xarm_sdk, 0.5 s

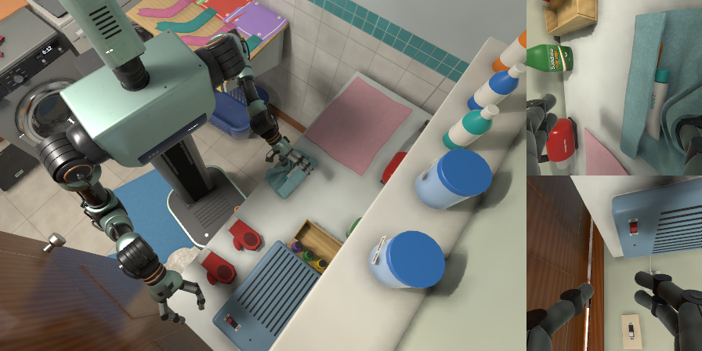R 510 -260 1094, 77 0 -64, 0 100 0, 45, tips 0 -32 145, 12 31 146, -12 30 146. L 340 329 936, 74 14 -65, -64 -12 -76, 126, tips 0 73 145, 12 -71 146, -12 -72 146. Base. Camera 611 -73 2033, -28 24 -93, 64 77 0
right.set_servo_cartesian([510.0, -259.7, 1093.7, 180.0, 49.9, -180.0])
right.set_gripper_position(305)
right.move_thumb(0.0, -32.0, 145.2)
right.move_index(11.5, 30.6, 146.5)
right.move_middle(-11.5, 30.1, 146.4)
left.set_servo_cartesian([340.4, 328.5, 935.5, -130.9, 0.1, -79.3])
left.set_gripper_position(850)
left.move_thumb(0.0, 73.0, 145.3)
left.move_index(11.5, -71.4, 146.2)
left.move_middle(-11.5, -71.8, 146.0)
base.move(0.0, 0.0, 0.0)

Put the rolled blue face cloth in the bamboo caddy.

right.set_servo_cartesian([510.0, -259.9, 1093.8, 179.9, 50.0, -180.0])
right.set_gripper_position(306)
right.move_thumb(0.0, -32.1, 145.2)
right.move_index(11.5, 31.0, 146.8)
right.move_middle(-11.5, 31.1, 146.1)
left.set_servo_cartesian([339.9, 328.7, 954.1, -130.0, -0.1, -79.4])
left.set_gripper_position(847)
left.move_thumb(0.0, 73.3, 145.0)
left.move_index(11.5, -71.0, 146.3)
left.move_middle(-11.5, -71.8, 146.1)
base.move(0.1, 0.0, 0.0)
